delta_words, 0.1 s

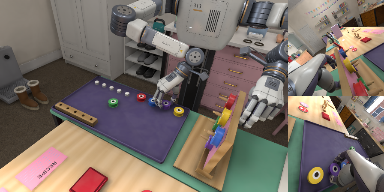R 121 503 617, 0 100 0, -93 0 -37, 35, tips 15 21 124, 24 71 126, 6 71 125, -10 40 59, -21 40 53. L 317 373 401, -26 95 -18, 45 29 85, 46, tips 15 -16 124, 24 -78 125, 7 -77 125, -10 -40 66, -21 -39 59. Base. Camera 535, 3 60 80, 100 -6 0

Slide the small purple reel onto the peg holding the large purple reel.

R right 1 up 28 near 8 tipnear 2 tipright 3 close 15t501512498i499494499m500494498r500501499l500501498 L right 0 close 1t500501500i499500500m500500500r500500500l500500499 B500500500
